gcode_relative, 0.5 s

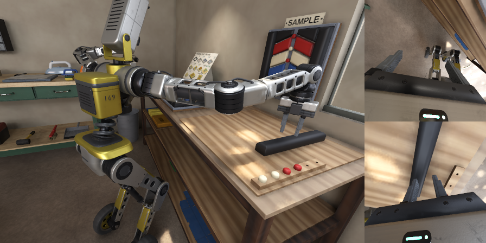R 297 -682 97, 0 0 -100, -2 -100 0, 36. L 302 296 158, 0 0 -100, 0 -100 0, 110. Base. Camera -412 -712 364, 73 56 -39, 62 -79 3

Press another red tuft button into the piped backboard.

T1 G91 G1 X-14.4 Y-2.6 Z-2.3 A0.0 B0.0 C5.4 S36.4
